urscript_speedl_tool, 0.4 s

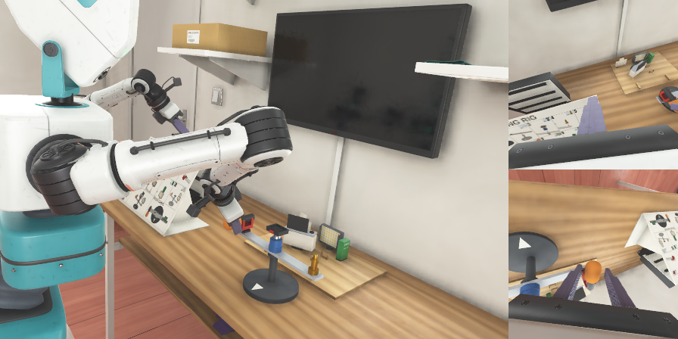R -24 442 1032, 16 71 69, -57 -50 65, 54. L -191 270 1295, 55 74 38, 54 3 -84, 0. Base. Camera 600, 2 26 97, 100 -9 0

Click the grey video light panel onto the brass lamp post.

speedl(in_tool([0.002, 0.000, -0.114, 0.00, 0.00, 0.00]), a=5) # right
rq_move(147) # right
speedl(in_tool([0.000, 0.000, 0.000, 0.00, 0.00, 0.00]), a=5) # left
rq_move(255) # left
set_base([0.000, 0.000, 0.000])
